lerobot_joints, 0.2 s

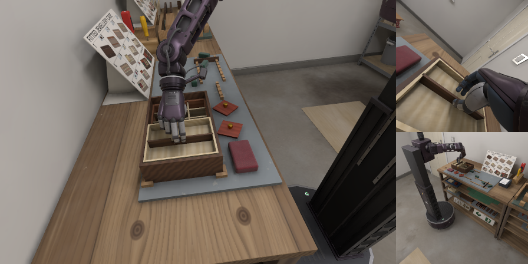R joints 83 20 -131 62 -8 33 81, 547 -32 956, 4 12 -99, 10 99 12, 15, tips 13 26 105, 20 53 105, 5 53 105, -8 34 56, -18 33 50. Torso joints 828. Base. Camera 515 357 1319, -3 -74 -68, -99 10 -7
{"j1.pos": 83.4, "j2.pos": 20.5, "j3.pos": -130.9, "j4.pos": 61.8, "j5.pos": -7.7, "j6.pos": 32.7, "j7.pos": 80.9, "grip.pos": 18, "thumb_x.pos": 13.2, "thumb_y.pos": 25.8, "thumb_z.pos": 104.5, "index_x.pos": 20.2, "index_y.pos": 53.1, "index_z.pos": 105.4, "middle_x.pos": 5.2, "middle_y.pos": 53.4, "middle_z.pos": 104.9, "ring_x.pos": -8.3, "ring_y.pos": 34.0, "ring_z.pos": 55.7, "little_x.pos": -17.6, "little_y.pos": 32.8, "little_z.pos": 50.1, "t1.pos": 827.9, "forward.pos": 0.0, "left.pos": 0.0, "turn_left.pos": 0.0}

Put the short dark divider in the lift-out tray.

{"j1.pos": 86.6, "j2.pos": 18.4, "j3.pos": -138.7, "j4.pos": 62.8, "j5.pos": 5.6, "j6.pos": 31.9, "j7.pos": 73.2, "grip.pos": 21, "thumb_x.pos": 12.6, "thumb_y.pos": 22.4, "thumb_z.pos": 104.5, "index_x.pos": 20.2, "index_y.pos": 56.1, "index_z.pos": 105.4, "middle_x.pos": 5.2, "middle_y.pos": 56.5, "middle_z.pos": 104.8, "ring_x.pos": -8.3, "ring_y.pos": 34.1, "ring_z.pos": 55.1, "little_x.pos": -17.4, "little_y.pos": 32.7, "little_z.pos": 50.2, "t1.pos": 827.9, "forward.pos": 0.0, "left.pos": -0.1, "turn_left.pos": 0.0}
